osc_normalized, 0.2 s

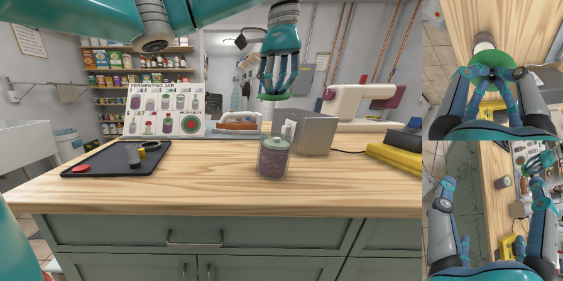R 373 -255 310, 15 83 -54, 98 -6 19, 126, tips 0 -73 123, 72 0 123, 0 72 123, -72 0 123. L 539 184 240, 13 2 -99, 9 100 3, 15, tips 0 13 123, 15 0 123, 0 -16 123, -14 0 122. Base. Head 40 19. Camera 147 60 236, 72 61 -33, 65 -76 0

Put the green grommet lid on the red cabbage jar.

[0.002, 0.000, -0.001, 0.000, 0.000, 0.000, -1.00, 0.000, 0.000, 0.000, 0.000, 0.000, 0.000, 0.000, 0.000, 0.000, 0.000, 0.000, 0.000, 0.107, -0.172, -0.098, -0.014, 0.131, 0.072, 0.99, 0.000, -0.006, 0.002, 0.003, -0.006, 0.003, 0.000, -0.009, 0.003, -0.006, -0.006, 0.003, 0.000, 0.000, 0.000, 0.000, 0.000]
